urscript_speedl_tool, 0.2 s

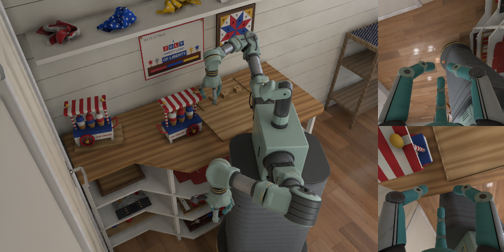R 69 1116 1407, 0 100 0, 96 1 -29, 59, tips 0 -38 147, 32 18 147, -32 18 147. L 59 1117 717, 0 100 0, -70 0 72, 30, tips 0 23 147, 20 -11 146, -20 -12 147. Base. Camera 1395, -3 68 73, 100 4 0

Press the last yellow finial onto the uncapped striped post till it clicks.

speedl(in_tool([0.148, 0.089, -0.004, -0.01, 0.01, 0.00]), a=5) # right
rq_move(111) # right
set_thumb([0.000, -0.012, 0.000]) # right
set_index([0.010, 0.007, 0.000]) # right
set_middle([-0.007, 0.006, 0.000]) # right
speedl(in_tool([-0.002, 0.000, -0.001, 0.00, 0.00, 0.00]), a=5) # left
rq_move(201) # left
set_thumb([0.000, 0.000, 0.000]) # left
set_index([0.000, 0.000, 0.000]) # left
set_middle([0.000, 0.000, 0.000]) # left
set_base([0.000, 0.000, 0.00])
